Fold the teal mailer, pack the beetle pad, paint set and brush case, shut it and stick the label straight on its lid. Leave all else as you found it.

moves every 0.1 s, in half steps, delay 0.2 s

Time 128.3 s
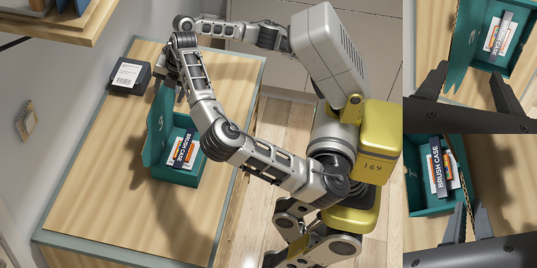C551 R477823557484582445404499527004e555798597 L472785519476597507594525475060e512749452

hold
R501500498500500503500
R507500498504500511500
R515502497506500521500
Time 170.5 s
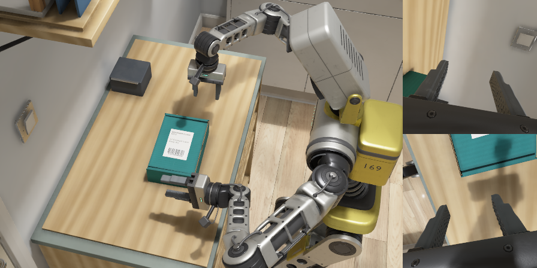C551 R504820550500600500402500522060e554781599 L473823466405514528487401504060e524782386

L500500500
hold
hold
hold
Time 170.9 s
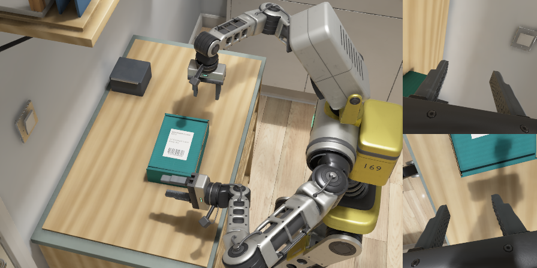C551 R504820550500600500402500522060e554781599 L473823466405514528487401504060e524782386

hold
hold
hold
hold
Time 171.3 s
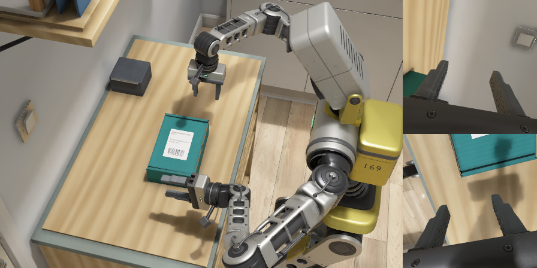C551 R504820550500600500402500522060e554781599 L473823466405514528487401504060e524782386

done
